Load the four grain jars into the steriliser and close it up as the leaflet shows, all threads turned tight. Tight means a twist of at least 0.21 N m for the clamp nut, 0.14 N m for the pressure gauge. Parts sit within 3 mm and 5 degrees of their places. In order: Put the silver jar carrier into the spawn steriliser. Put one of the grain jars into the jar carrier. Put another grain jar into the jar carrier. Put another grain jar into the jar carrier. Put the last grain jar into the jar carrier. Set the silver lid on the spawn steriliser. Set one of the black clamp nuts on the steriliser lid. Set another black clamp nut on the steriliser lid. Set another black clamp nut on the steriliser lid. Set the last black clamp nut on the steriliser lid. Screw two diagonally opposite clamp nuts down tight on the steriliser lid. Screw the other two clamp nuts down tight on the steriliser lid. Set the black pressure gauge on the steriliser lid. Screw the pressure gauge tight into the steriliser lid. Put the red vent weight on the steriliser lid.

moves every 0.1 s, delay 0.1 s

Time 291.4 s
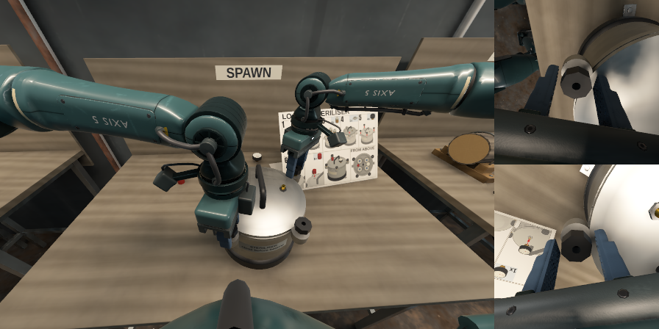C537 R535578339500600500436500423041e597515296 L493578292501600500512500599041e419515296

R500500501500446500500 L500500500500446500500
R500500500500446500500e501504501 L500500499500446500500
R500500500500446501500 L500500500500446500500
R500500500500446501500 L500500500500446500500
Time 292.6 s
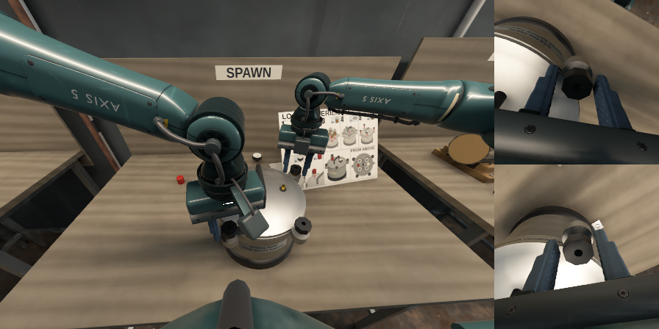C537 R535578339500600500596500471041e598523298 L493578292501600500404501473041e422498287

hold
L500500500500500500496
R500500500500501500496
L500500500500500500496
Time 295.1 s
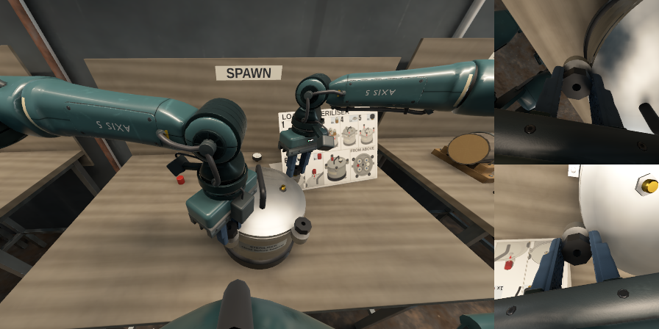C537 R536579338500600499405500470029e596513295 L493578292500600500567500574029e418519297

R499499503501556500500 L501499501500557500500
R499499503500556499500 L501499501500557500500e500510503
R499499503500557499500 L500499501500558500500
R499499503500557499500 L500499501500557500500
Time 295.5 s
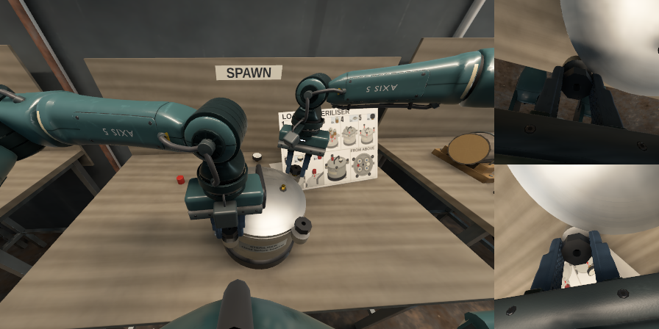C537 R536578338500600499412500548029e595509294 L493578292500600500600500501029e418524299

R499499503500557499500e492486497 L500499501500557500500
R500499503500557499500 L500499501500557500500
R500499502500557499500 L500499501500557500500e502508502
R500499502500556499500 L500498501500556500500
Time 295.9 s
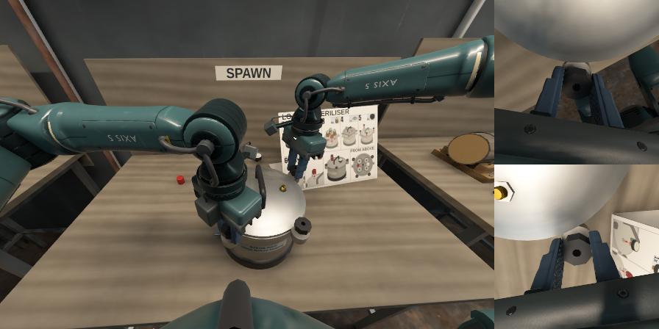C537 R535579339499600500475500597029e592505293 L493579292501600500568500426029e418530300

R500499502499553499500 L500498501500553500500
R500499501499534499500 L500498501500534500500
hold
R500499501500503500500 L500498501500502500500
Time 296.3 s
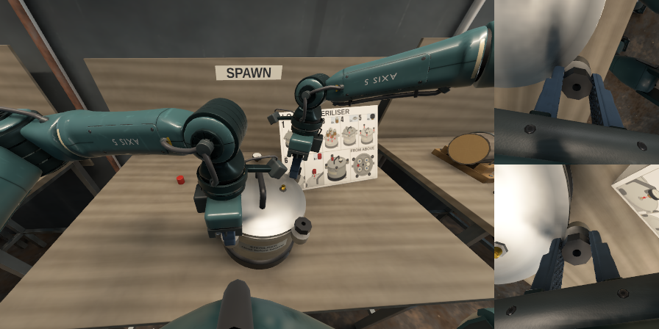C537 R535579339500600500542500591029e589500291 L493579292501600500505500400029e419533301

hold
hold
R500499501500500500512 L500498501500499500512
hold
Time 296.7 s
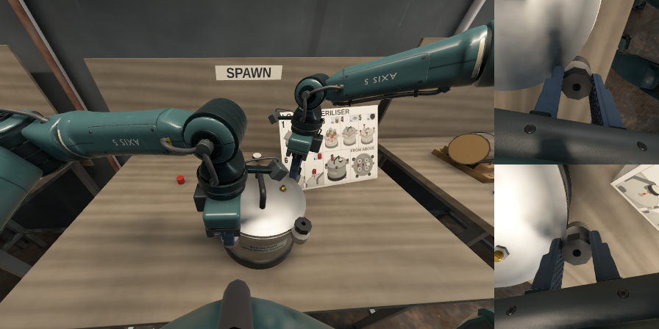C537 R535579339500600500544500590029e589500291 L493579292501600500503500400029e419533301

hold
hold
R500500500500497500500 L500501500500496500500
R500500500500478500500 L500501500500478500500
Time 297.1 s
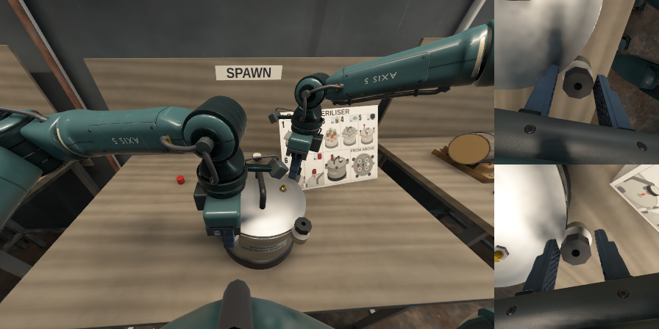C537 R535578339500600500544500590041e589500291 L493578292501600500504500400041e419533301

R500500500500458500500 L500500499500459500500e499490498
R500500500500449500500 L500500499500449500500
R500500500500447500500e506510503 L500500500500446500500
R500501500500446501500 L500500500500446500500
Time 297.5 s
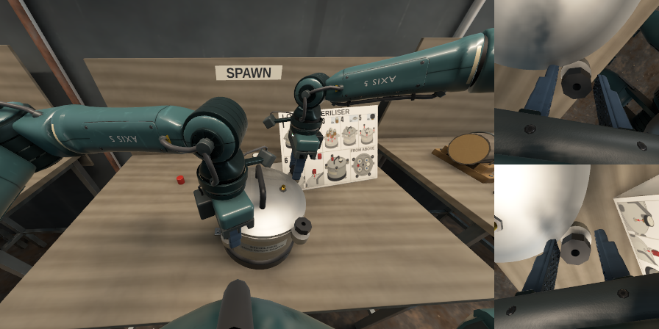C537 R535578339500600500496500600041e591504292 L493578292500600500551500414041e419530300

R500500500501446501500 L500499500500446500500
R501500500501446501500 L500500500499446500500e499488497
R500500500500446500500 L500500500500446499500
R500500500500446500500 L500500500500446500500
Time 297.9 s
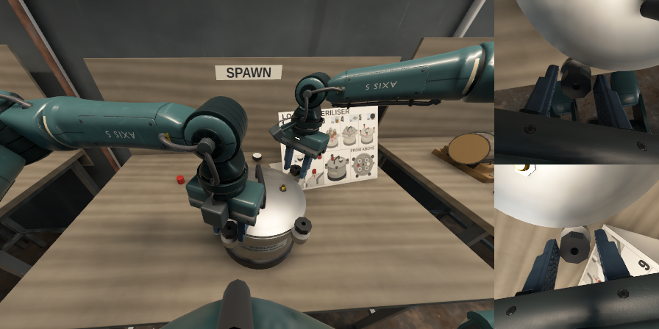C537 R535578339500600500427500568041e594508294 L493578292500600500597500475041e418526299

R500500500500446500500e503507502 L500500500500446500500
R500500500501446501500 L500500500500446500500
R499500500500446501500 L500500500500446500500e500486495
R500500500500446500500 L500500500500446500500
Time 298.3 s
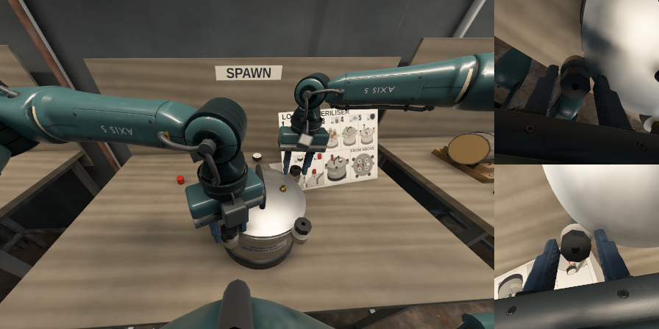C537 R535579339500600500400500496041e596512295 L493578292500600500586500551041e418521298

R501500500500446500500e502507502 L501499500500446499500
R500500500500446501500 L500499500500447499500
R500500500500446501500 L499500500500446500500
R500500500500446501500 L500501500500446500500e502485494
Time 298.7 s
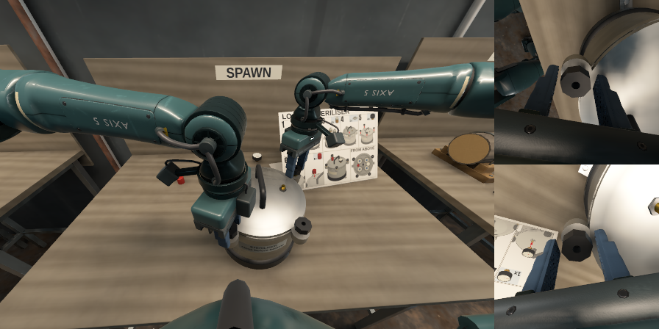C537 R535578339500600500432500426041e597516296 L493578292501600500525500597041e418516296

R500500500501446501500e502505501 L501500500500446500500
R500500500501446501500 L500500499500446500500
R500500500500446500500 L500500500500446500500
R500500500500446500500 L500500500500446500500
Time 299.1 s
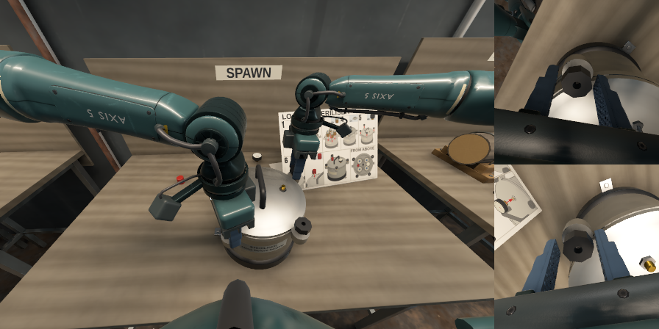C537 R535578339500600500504500400041e598519296 L493578292500600500449500586041e419509294

R500500500500446500500e501505501 L500499500500446500500e504483491
R500500500500446501500 L500500500500446500500
R500500500500450500500 L500500500500450500500
R501500501500468500500 L500500500500468500500
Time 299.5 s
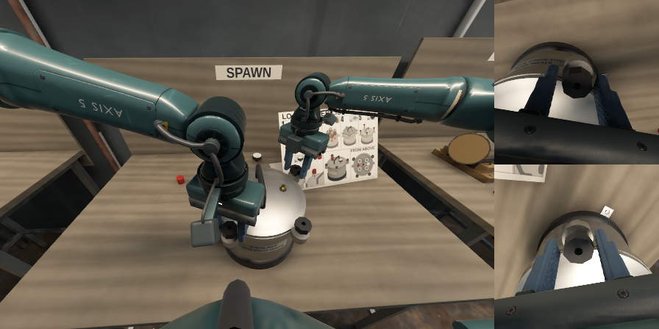C537 R535578339500600500573500432041e598522297 L493578292500600500403500525041e421503290

R500500500500487500500 L500500500500488500500
hold
R500500500500500500496 L500500500500500500496
R500500500
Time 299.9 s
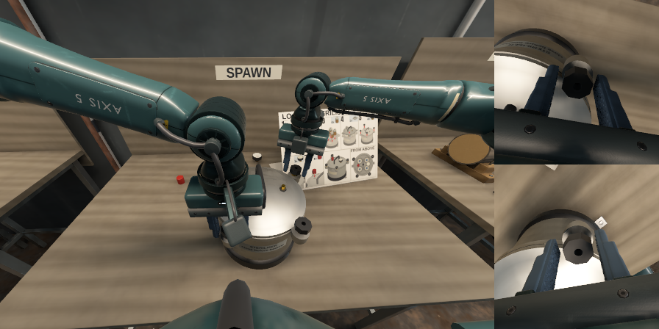C537 R535578339500600500590500456041e598523298 L493578292500600500400500496041e422501289

R500500500500501500496 L500500500500500500496
L500500500500500500496
R500500500500500500496 L500500500500500500496
L500500500500500500496
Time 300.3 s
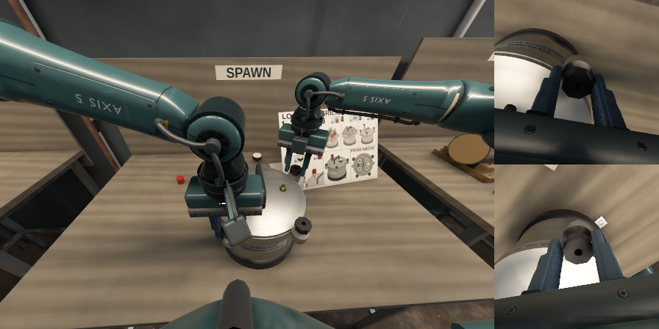C537 R535578339500600500590500456033e598523298 L493578292500600500400500496033e422501289

R499500500500500500496 L500500500500501500496
L501500500500501499496
R499500501500500500496 L501500500500500499500
L501500500500500500496
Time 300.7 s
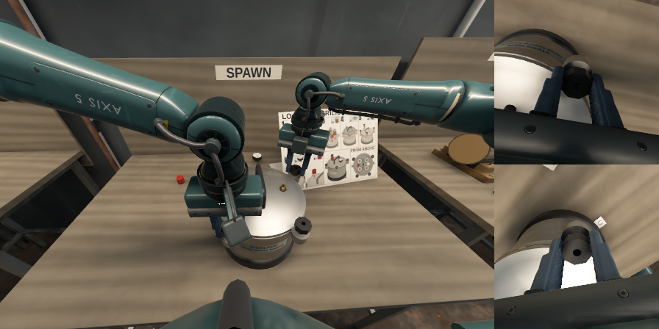C537 R536578339500600500590499456029e599523297 L493578292500600500400500497029e421501289

R499500501500503500500 L501500500500503500500
R499500501500522500500e499495499 L501500500500522500500
R498500501500542500500 L501500500500542500500
R498500501500552500500 L501500500500552500500
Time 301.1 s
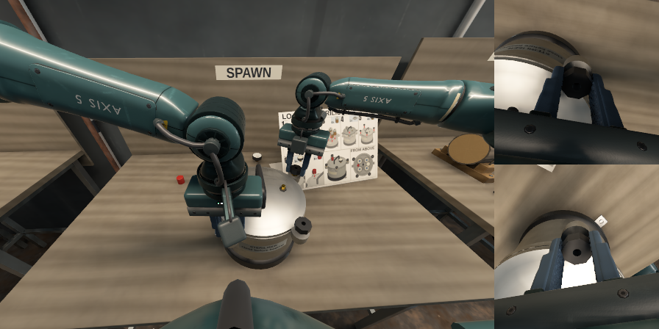C537 R536578339500600500584499445029e598522297 L493578292500600500400500509029e421502290

R498500501500554500500 L501500500500554500500e497513507
R498500501500554500500 L501500500500555500500
R498500501500555499500e496490499 L501500500500555500500
R498500501500555499500 L501500500500555500500
